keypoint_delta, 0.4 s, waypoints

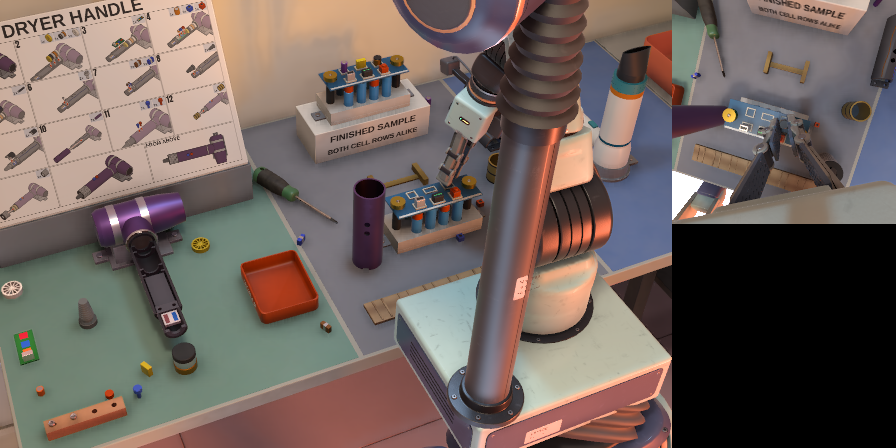R 190 1013 1213, -21 97 15, 60 0 80, 13. Base. Camera 1125, 0 68 73, 100 0 0

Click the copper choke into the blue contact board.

R500507500508500510492500490 B500500500
